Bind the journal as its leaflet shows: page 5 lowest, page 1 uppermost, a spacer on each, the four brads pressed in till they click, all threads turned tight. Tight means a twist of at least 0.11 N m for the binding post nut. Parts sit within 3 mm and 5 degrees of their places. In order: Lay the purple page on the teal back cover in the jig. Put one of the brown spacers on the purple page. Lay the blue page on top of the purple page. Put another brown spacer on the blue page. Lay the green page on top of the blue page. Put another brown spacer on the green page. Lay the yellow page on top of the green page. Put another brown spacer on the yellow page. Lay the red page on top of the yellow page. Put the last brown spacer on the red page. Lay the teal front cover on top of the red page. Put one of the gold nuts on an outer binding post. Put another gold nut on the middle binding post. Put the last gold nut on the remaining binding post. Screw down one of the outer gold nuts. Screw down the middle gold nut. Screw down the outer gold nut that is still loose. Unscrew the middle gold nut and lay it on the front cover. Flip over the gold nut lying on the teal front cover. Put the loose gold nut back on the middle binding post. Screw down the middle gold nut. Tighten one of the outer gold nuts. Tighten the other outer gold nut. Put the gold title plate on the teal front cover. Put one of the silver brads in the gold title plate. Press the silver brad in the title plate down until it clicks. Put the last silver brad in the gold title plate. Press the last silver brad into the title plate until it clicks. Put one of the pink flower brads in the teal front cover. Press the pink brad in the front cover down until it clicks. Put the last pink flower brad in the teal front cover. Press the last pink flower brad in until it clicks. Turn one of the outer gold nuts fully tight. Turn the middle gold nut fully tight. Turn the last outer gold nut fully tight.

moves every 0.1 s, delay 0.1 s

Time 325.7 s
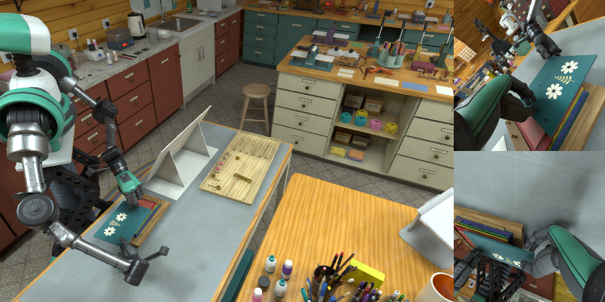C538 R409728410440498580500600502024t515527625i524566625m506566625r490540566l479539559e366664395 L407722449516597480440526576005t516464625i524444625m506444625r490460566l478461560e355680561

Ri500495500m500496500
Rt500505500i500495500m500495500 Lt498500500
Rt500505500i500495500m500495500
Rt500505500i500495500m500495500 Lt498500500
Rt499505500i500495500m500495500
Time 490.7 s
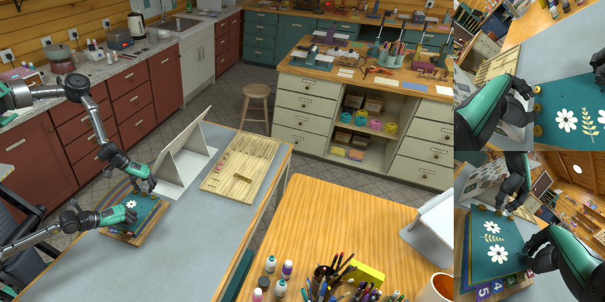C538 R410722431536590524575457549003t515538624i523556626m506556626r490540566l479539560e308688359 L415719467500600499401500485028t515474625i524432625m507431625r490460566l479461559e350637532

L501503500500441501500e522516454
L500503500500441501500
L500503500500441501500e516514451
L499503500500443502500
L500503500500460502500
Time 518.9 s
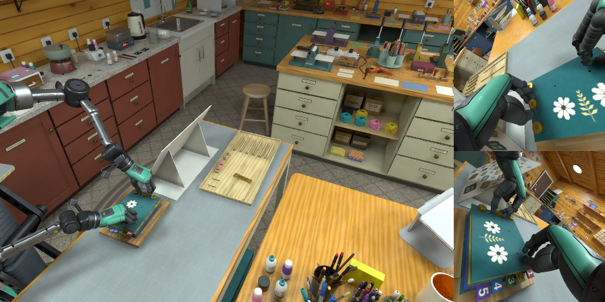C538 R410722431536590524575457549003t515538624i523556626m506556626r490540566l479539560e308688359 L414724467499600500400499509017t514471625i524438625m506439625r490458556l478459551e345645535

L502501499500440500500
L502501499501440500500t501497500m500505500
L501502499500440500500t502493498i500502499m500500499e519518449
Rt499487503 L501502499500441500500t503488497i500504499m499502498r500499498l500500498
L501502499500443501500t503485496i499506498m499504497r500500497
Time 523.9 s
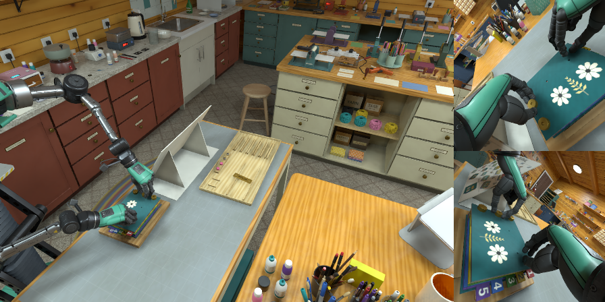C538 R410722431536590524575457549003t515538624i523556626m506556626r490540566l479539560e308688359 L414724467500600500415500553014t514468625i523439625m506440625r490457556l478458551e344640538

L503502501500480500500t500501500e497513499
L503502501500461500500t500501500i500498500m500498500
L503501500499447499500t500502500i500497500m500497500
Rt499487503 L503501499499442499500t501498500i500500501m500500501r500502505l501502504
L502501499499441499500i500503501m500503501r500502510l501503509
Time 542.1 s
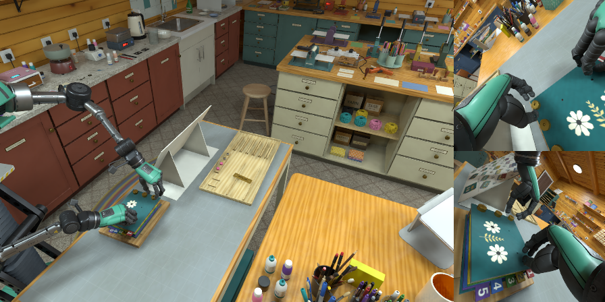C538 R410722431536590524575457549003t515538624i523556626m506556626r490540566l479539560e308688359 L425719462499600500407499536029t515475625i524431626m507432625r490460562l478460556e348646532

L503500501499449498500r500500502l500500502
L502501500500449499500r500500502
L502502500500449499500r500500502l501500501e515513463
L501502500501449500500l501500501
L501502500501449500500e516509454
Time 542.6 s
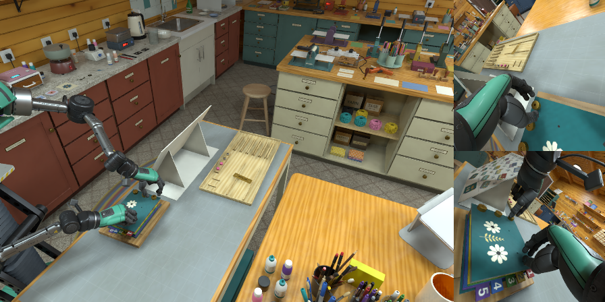C538 R410722431536590524575457549003t515538624i523556626m506556626r490540566l479539560e308688359 L425719462500600499412499453029t515475625i524431626m507431625r490460566l478460559e352654521

L500503500500449500500l500501501e516506451
L501502500501449500500
L501502501501449500500
L500503500500452501500
L500503500500469500500
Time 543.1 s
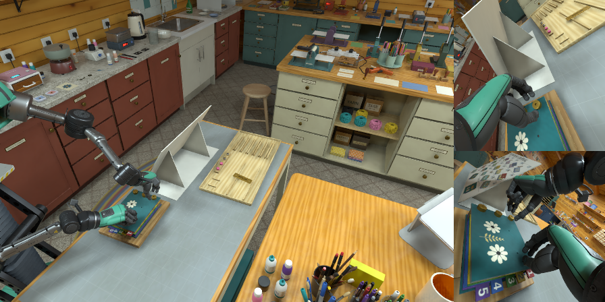C538 R410722431536590524575457549003t515538624i523556626m506556626r490540566l479539560e308688359 L425719462500600499480499402029t515475625i524431626m507431625r490460566l478461560e358657498

Rt498487503 L502502500501487500500
hold
hold
hold
Rt499487503 L505506501
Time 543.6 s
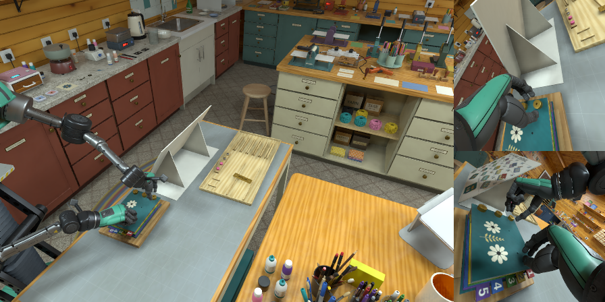C538 R410722431536590524575457549003t515538624i523556626m506556626r490540566l479539560e308688359 L424719462500600500499500400029t515475625i524431626m507431625r490460566l478461560e359657489

L508509500
L507512500
L505512500
L503510501
hold
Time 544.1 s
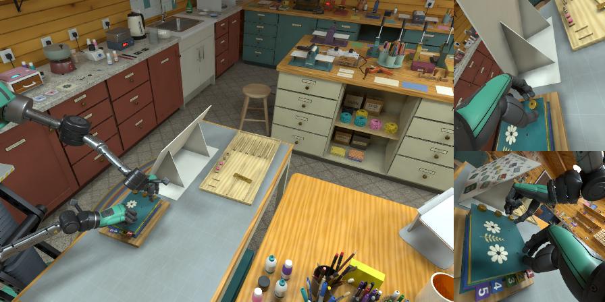C538 R410722431536590524575457549002t515539624i523556626m506556626r490540566l479539560e308688359 L426722462500600500499500400029t515475625i524431626m507431625r490460566l478461560e359657486

hold
Lt500497500i499505499m499502500
Lt500494500i499507499m499505500
hold
Lt500495500i500504500m500505500
Lt500496500i500504500m500504500
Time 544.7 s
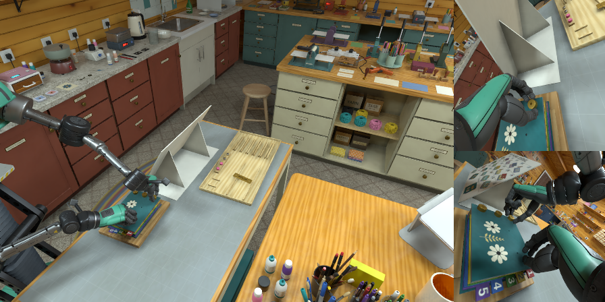C538 R410722431536590524575457549002t515539624i523556626m506556626r490540566l479539560e308688359 L426723462500600500499500400020t515471625i523437625m506435625r490460566l478461560e359657485

Lt500495500i500502500m500505500
Lt500497499i500501500m500501500
Lt500493498i500502499m500502499r500500498l501500499
Lt501489496i499505498m500504497r500500497l501500497
Lt501489496m500505497
Lt501488497i499506499m500506498r500500497l501500497
Lr500500497l501500497
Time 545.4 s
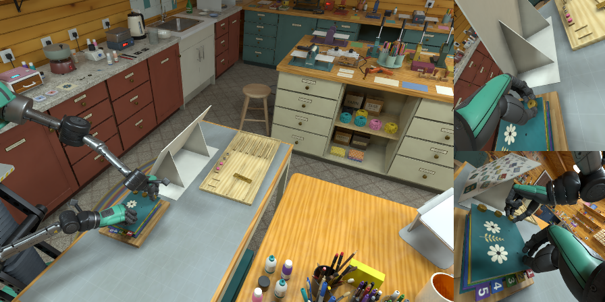C538 R410722431536590524575457549002t515539624i523556626m506556626r490540566l479539560e308688359 L426723462500600500499500400014t515467624i524439625m506438625r490460563l479461557e359657485

hold
Lr500500497l500500498
hold
Li499505498r500499497l500499498
L503503501500501501500
L502504501500503501500
L503504501500516500500r499499499l500499499
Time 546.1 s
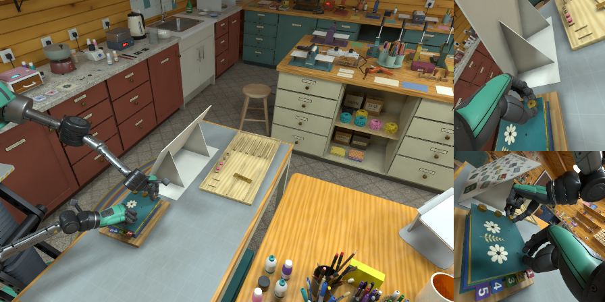C538 R410722431536590524575457549002t515539624i523556626m506556626r490540566l479539560e308688359 L426723462500600500499500400014t516467625i524440625m506438625r491459558l479460553e359657485

L504504502500536500500e497502543
L505503502500552500500e495498558
Rt498486503 L504503502500558501500r500499499l500499499e492493560
L504503503500560501500e488490557
L505503503500560501500e486487552
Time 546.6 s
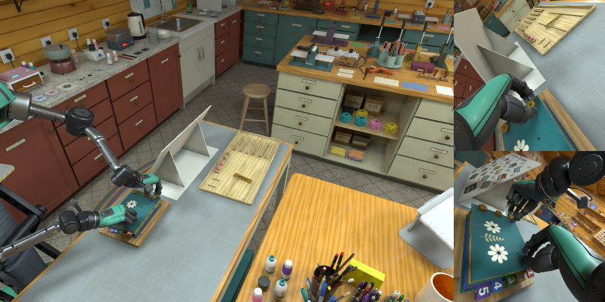C538 R410722431536590524575457549002t515539624i523556626m506556626r490540566l479539560e308688359 L426723462500600500441500419013t516468625i523442625m506439625r490458557l478459552e357657505

L505503503500560500500t499488496i500501500r500499499e485485547
L505504503500560500500e485484541
Rt498485503 L505503504500557500500e488483532
L505503504500551501500t497487496m500502499e493482521
L505504504500545501500t496486496e499482512
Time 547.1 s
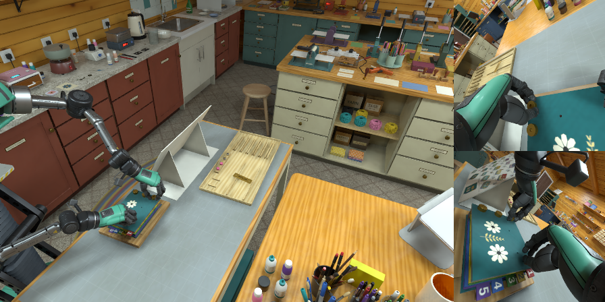C538 R410722431536590524575456549002t515539624i523556626m506556626r490540566l479539560e308688359 L425723461499600500400499507013t518469625i523442625m506441625r490457556l478458551e350650527

L507503503499531500500t495487496e500488506
Rt499485502 L507503504499515499500m500503499e501494502
L507502503
Lt495487496
hold
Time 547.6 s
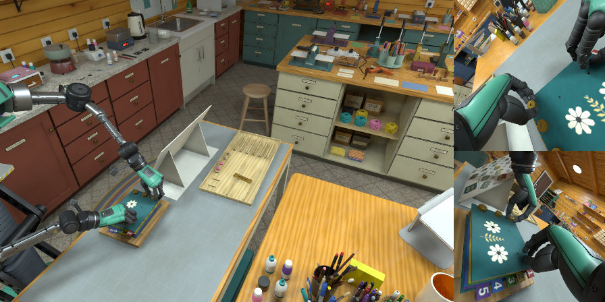C538 R410722431536590524575456549002t515539624i523556626m506556626r490540566l479539560e308687359 L425724462500600500413500550013t518469625i524442625m506440625r490457556l478458551e349645530

L507502503500499500500t497492498i500501500m500501500
L507502503500498500500t500499500i500501500m500501500
L506502502500490500500t500501500i500499500m500499500e498506500
L504503502500471500500t500501500i500498500m500498500e497515496
Rt499485503 L504502502500454500500t499501500i500498500m500497500
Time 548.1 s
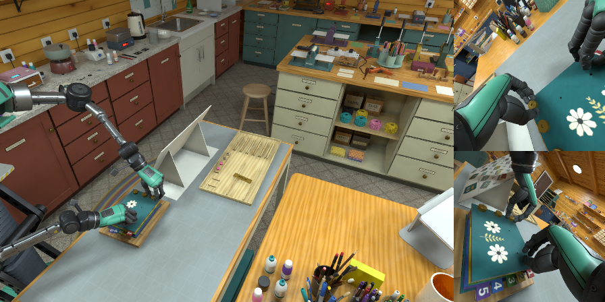C538 R410722431536590524575456549002t515539624i523556626m506556626r490540566l479539560e308688359 L425723462500600500412500548016t518471625i524441625m506440625r490457556l478458551e349646530

L504501500500445499500t500501500i500497500m500497500
L504501499500443498500t497496499i500504500m500503500r500503510l501503509
L503501499500442499500e515516460
L502501500500442499500i500505500
L502501500500442500500t500496499i500505500m500504500
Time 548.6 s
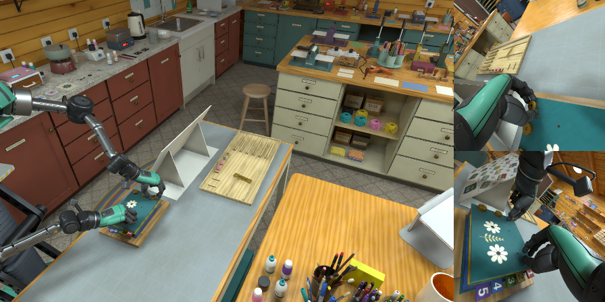C538 R410722431536590524575457549003t515538624i523556626m506556626r490540566l479539560e308688359 L426724462500600499408499460017t515473625i524442625m506440625r490460563l479461558e352655519

L502502500500443500500i500505500m500499500e514508442
L501502500501443501500t501493499i499501499m500501499
Rt498486503 L501502499501450501500t502489497i499502498m500504498r500499498l500499498
L500504499501471501500t502485496i498503498m500507497r500500497l501500497
L501504500500498501500t502488497i499505498r500500497l501500497
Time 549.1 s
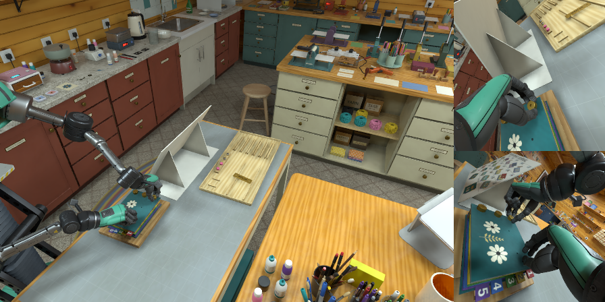C538 R410722431536590524575457549003t515538624i523556626m506556626r490540566l479539560e308687359 L426723462500600499472499404014t514471625i524444626m506439625r490460566l479461560e358659492

L502504501500527500500i498506498m499509497r500500497l501500497
Rt498486503 L503504501500547500500r500500497e494500550
L503504501500556500500t499489497m499508497r500500497l500500498e492494557
Rt498486503 L503504501500557501500m500506497r500500497l500500498e490490554
L503504501500558501500e487488550
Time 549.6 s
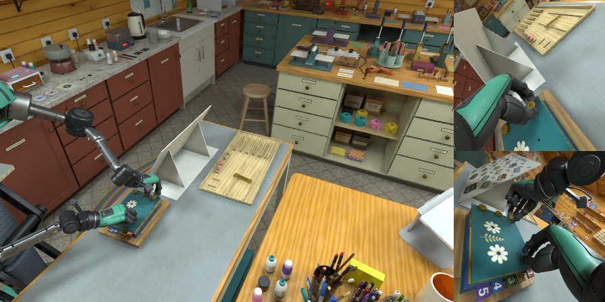C538 R410722431536590524575457549002t515539624i523556626m506556626r490540566l479539560e308688359 L426723462501600500441500419013t516470625i523444625m506441625r490460560l479461555e356658505

L503504502500558501500r500499498l500499498e486486546
L503504502500558501500e486484540
L503505503501556501500t498487496i500503499r500499498l500499498e488484532
L503505503500553500500e492484523
L503505504500548500500t498488497m500504499e497482515
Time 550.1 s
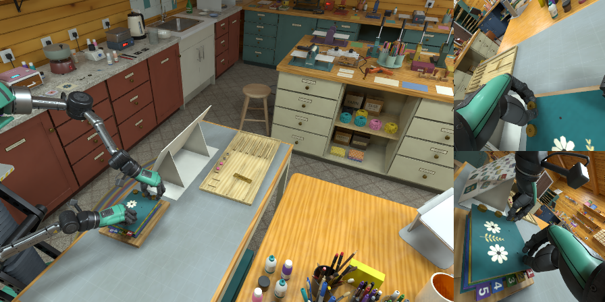C538 R410722431536590524575456549002t515539624i523556626m506556626r490540566l479539560e308688359 L426724461499600500400499504013t516471625i523445625m506442624r490459557l479460552e350651526

L504503504500533500500t499494499i500501500m500502500e500485508
L505502504500514500500t500501500i499500500m499500500r500500501l500500501
Rt498485502 L504502504500488500500i499499500m500499500e497508500
L504502504499464500500t499501500i499499500m500498500
L504502502499449499500t499501500i500499499m500497500
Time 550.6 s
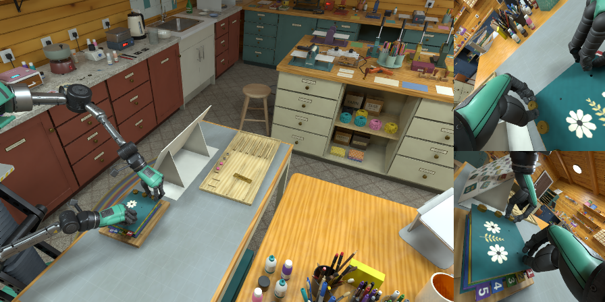C538 R410722431536590524575456549002t515539624i523556626m506556626r490540566l479539560e308688359 L426723462500600500409499542016t517473625i523443626m506441625r491459557l478459552e349647530

L504501501499444499500t499500499i500500499m500498500r500500502l500501502
L502501499500443499500t499496500i500501500m500504501r499501509l501502507
Rt499486503 L502501499500443500500t500496499i500499500m500504500e516514456
L502502499500443500500m500505500
L502501500500443500500t501496499i500501500m500501500
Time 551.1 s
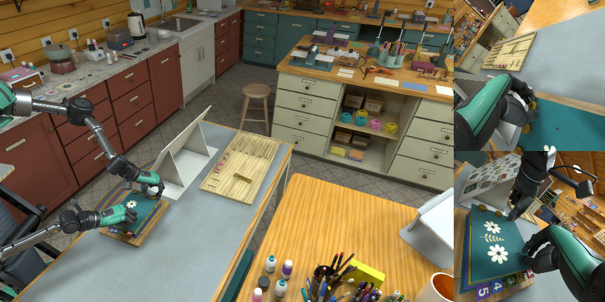C538 R410722431536590524575457549003t515538624i523556626m506556626r490540566l479539560e308688359 L426723462500600499412500453017t515473625i523441625m506442626r490460565l479461558e352657517

L501502499500443501500t501491499i500503500m500502499r500500499
L501502499500443501500t501487498i500505499m500504498r500500497l500499498e512500436
L501503498501458501500t502486496i499505498m500507496l501500497
L501504499501481501500r500500497l501500497
L503505499500511501500t502488497i499506498m499509496r500500497l501499497
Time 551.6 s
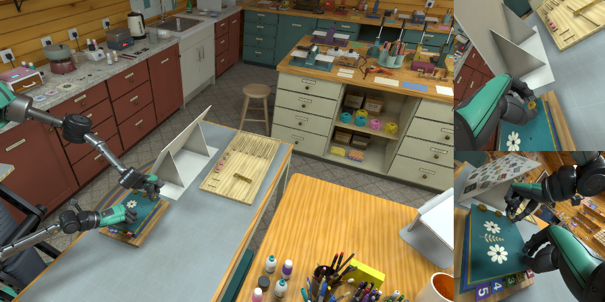C538 R410722431536590524575457549003t515538624i523556626m506556626r490540566l479539560e308687360 L426723462501600500484500401014t514470625i524442625m506441626r490460564l479461557e358659491

L504504500500536500500i499507498r500500497l501500497
L504504500500551500500r500500497l500500498e493499554
L503504501500557501500r500499497l500500498e491493557
L503504501500558501500e488489554
Rt499486503 L503504501500558501500e486487549
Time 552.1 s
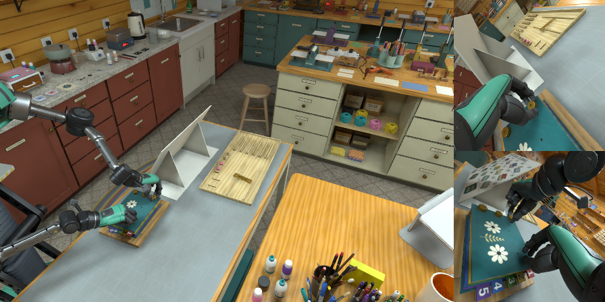C538 R410722431536590524575457549003t515539624i523556626m506556626r490540566l479539560e308688359 L426723462501600500443501418013t515470625i524444625m505442625r490460560l479461554e355659507

L503505501500557501500t500486496i499504499m501506498r500499498l500499499e486485543
L503505501500557501500
L503504501500555501500
L503505502500551501500t498486496r500499499l500499499
L503505502500544501500e500482511
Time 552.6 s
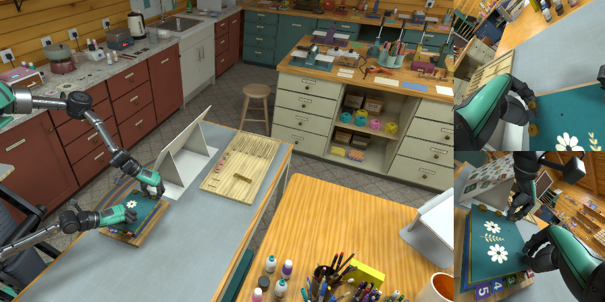C538 R410722431536590524575457549002t515539624i523556626m506556626r490540566l479539560e308688359 L426724462500600500401500511013t517471625i524443625m507443625r490459557l478460552e348652527

L504505502499527500500e503486504
L504504503499511500500i499505498r499499499
L504504503
hold
Lm499505498
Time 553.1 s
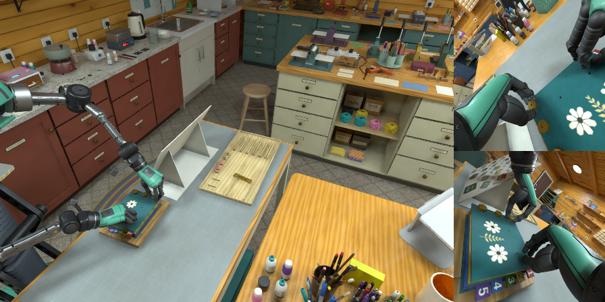C538 R410722431536590524575457549002t515539624i523556626m506556626r490540566l479539560e308688359 L425724462500600500413501550013t516471625i524443625m507443625r490457556l478459551e348647530

L504504502500499501500t499494498i499502499m500502499
L504502502500497501500t500501500i500499500m501500500
L503502502500484501500m500499500e497509499
L503502502500466500500t500501500i500498500m500498500
L503502501500451500500t500502500i500498500m500498500
L503501501500444499500t500503500i500497500m500497500
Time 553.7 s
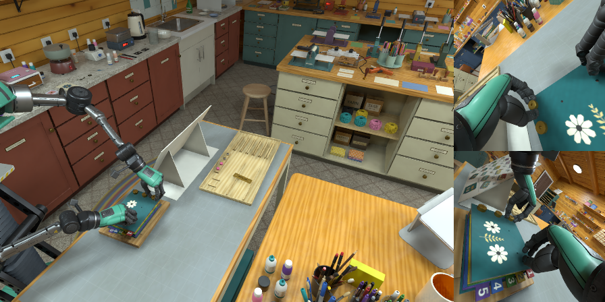C538 R410722431536590524575457549003t515539624i523556626m506556626r490540566l479539560e308688359 L425724462499600500405499530017t516473625i524441626m507441626r489457556l478459551e348650529

L503501500500442499500t499494499i499502499m499502499r501502510l501502508
L502502500500442499500t499489498i499505499m499505498r501502509l501502507
L502502499500443500500t499497500i500502500m500503500r500501508l501501507e516513450
L502502500500443500500i500501501m500499501
L502501499500443501500t502495499i500500499m500501500r500500501l500500501
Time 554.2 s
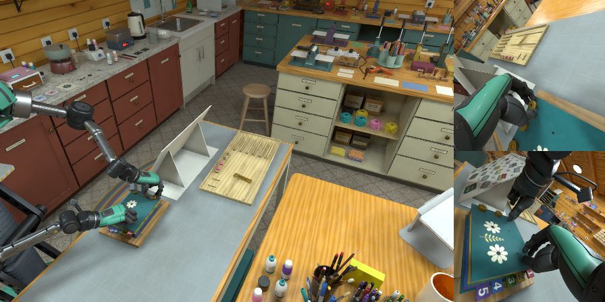C538 R410722431536590524575457549003t515539624i523556626m506556626r490540566l479539560e308688359 L426723462500600499421500438015t514471625i524442625m506442625r490459565l479461558e353659513

L501503499501443501500t503489498i499502499m499504498r500500498l500500498
L500503499501456501500t502486496i499504498m499507496r500500497
L500504499t502488497r500500497l501500497
L502505500500507501500t501489497i499506498m500508497r500500497e501499506
L503504501500533501500r500500497l501499498e497500535
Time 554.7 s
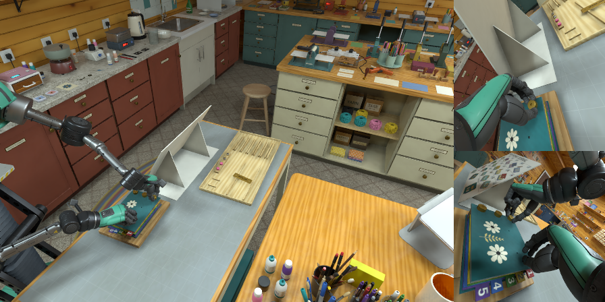C538 R410722431536590524575457549003t516539624i523556626m506556626r490540566l479539560e308688359 L426723462501600500487500401013t515469624i523441625m506441625r490459564l479461558e357660490

L503504501500550501500r500500497l500500498e493499552
Rt498486502 L504504501500557501500e489496556
L504504501500558501500t500489497r500499497l500500498e488491553
L503504501500558501500e486488549
L503504501500557501500i499504499m500505497r500499497l500499498e486485544
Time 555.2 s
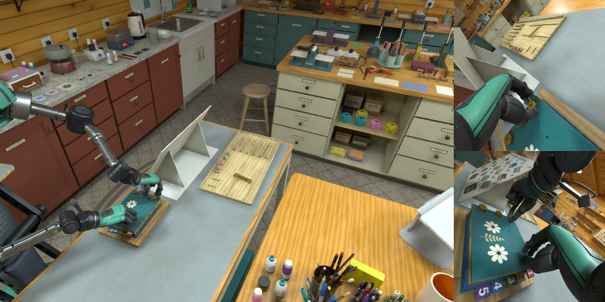C538 R410722431536590524575457549002t515539624i523556626m506556626r490540566l479539560e308688359 L426724462500600500422500437013t516470625i523443625m506442625r490459559l479460554e353659512

L503505501500557501500e486484538
L503505501500555501500t499487497r499499498l500499498e489484530
L503505502500551501500e494481521
L503504502499545500500t499490498i500503499m500504499e500482512
L504503502499527500500t500497500i500501500m500501500r501500500l500500501
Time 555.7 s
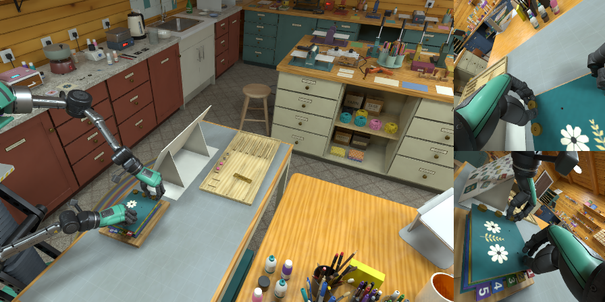C538 R410722431536590524575457549003t515539623i523556626m506556626r490540566l479539560e308688359 L425724462499600501403499526013t516470625i523442625m506442624r490458556l478459551e348651529

Rt499487504 L504502502499506500500t500501500i500499500m500499500r501501501
L503502502500480501500t500501500e497512497
L503502502500460500500t500502500i500498500m500498500
L504502501499447499500t500502500i500498500m500498500
L504501501499443499500t499494499i500499500r499501509l501502508
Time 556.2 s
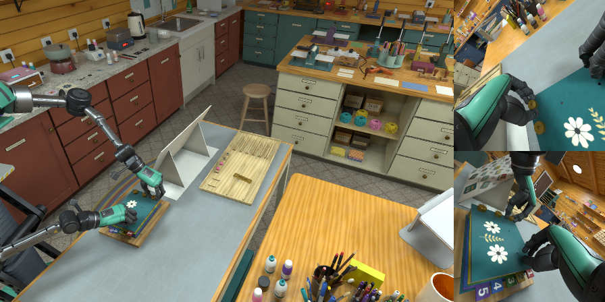C538 R410722431536590524575457549002t515539625i523556626m506556626r490540566l479539560e308688359 L425724462499600500405499532017t516472625i524440625m506441625r491459557l478459552e347652529

Rt499486502 L503501500500442499500t499491499e515516461
L503501500501442500500t499496499
L503501499501442500500t501493498i500502499m500501499r500500501l500500501
L503501499500442500500t503489497i499504499m500503499r500499498l500500498
L502502500501443500500t503486497i499505499m500504499r500500497l501500497e513503439
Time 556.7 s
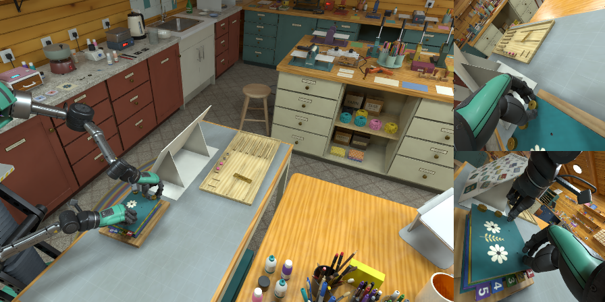C538 R410722431536590524575457549002t515539624i523556626m506556626r490540566l479539560e308688359 L426723462500600499426499432017t513471625i524439625m506439624r490460566l479461560e353660511

L502502500501446500500t502488497r500500497
L502503500501464501500m500505499r500500497l501499497
Rt498486502 L502504500500488501500m500505498r500500497
L503504501500519501500i499505498r500500497l500500498
L503504501500542500500r500499497l500500498
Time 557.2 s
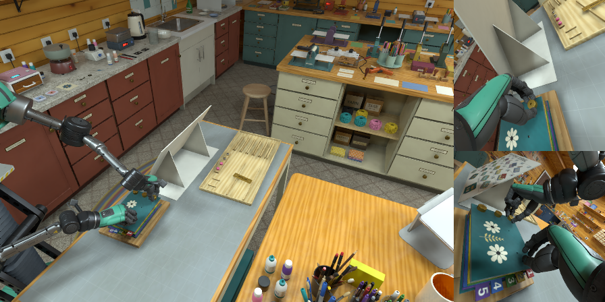C538 R410722431536590524575457549002t516539624i523556626m506556626r490540566l479539560e308688359 L426723462500600500487500401014t514468624i523440625m506439625r490460561l479460555e358660489

L504504501500554500500e491499556
L504504501500557500500i500504499r500499498l500499498e489492556
L504504501500557501500e488488552
L504504501500557501500e485487548
L504504502500557501500r500499498l500499499e486485542
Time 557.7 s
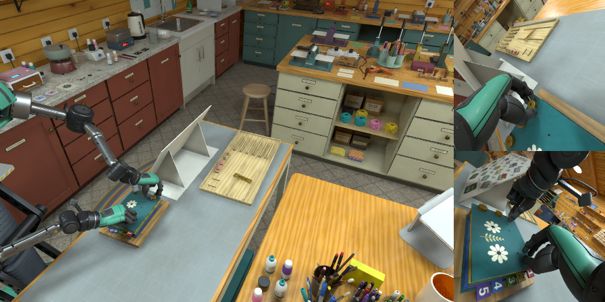C538 R410722431536590524575457549003t515539623i523556626m506556626r490540566l479539560e308687359 L426724462500600500418500443014t514469624i524441625m506441624r490459558l478460552e352659514

Rt499486503 L504504502500557501500e488483535
L504504502500554500500e491483526
L504505501500550501500e497481517
L504504502499539500500e501483509
L504504502499522500500t499488496i499503499m500502499r500499500
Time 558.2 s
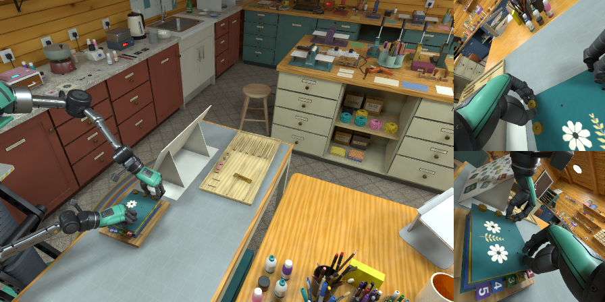C538 R410722431536590524575457549003t515539623i523556626m506556626r490540566l479539560e308688359 L425724462500600501405499532014t515469625i524441625m506441624r490458556l478459551e347651529

hold
hold
hold
Rt499486504 L505503502500498500500t499491498
L505502501500494500500t500497500i500501500m500501500
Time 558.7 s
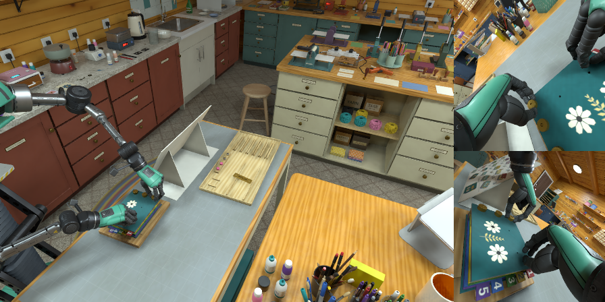C538 R410722431536590524575457549003t515539623i523556626m506556626r490540566l479539560e308687359 L425724462500600500413500550014t515469624i524440625m506441624r490457556l478459551e348648530

L504502501500477501500t500501500i500499500m500499500e497514496
L504502501500459500500
L504502501499447499500t500501500i500498500m500498500
L504501501499443499500t501497500i500501500m500499501r500503510l501502508
Rt499486502 L503501500500442499500t501492498i500502499m500501500r500503509l501502507e514516461
